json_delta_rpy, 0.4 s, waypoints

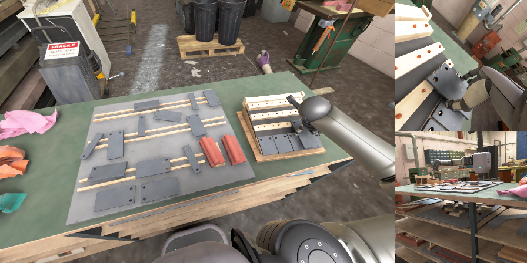R 357 -502 888, 14 -4 -99, -12 -99 2, 35, tips 13 6 104, 12 70 105, 5 38 53, -8 36 47. Base. Head -14 53. Camera 122 -21 1348, 59 -15 -80, -25 -97 0

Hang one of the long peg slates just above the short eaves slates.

{"arm": {"position": {"x": 0.6, "y": -0.1, "z": -2.4}, "grip": 0.26, "thumb": {"thumb_x": 1.5, "thumb_y": 21.8, "thumb_z": -2.8}, "index": {"index_x": 2.3, "index_y": -19.7, "index_z": -2.9}, "middle": {"middle_x": 0.0, "middle_y": 0.0, "middle_z": -0.1}, "ring": {"ring_x": 0.0, "ring_y": 0.0, "ring_z": -0.1}}, "base": {"forward": 0.0, "left": 0.1, "turn_left": 0.0}}
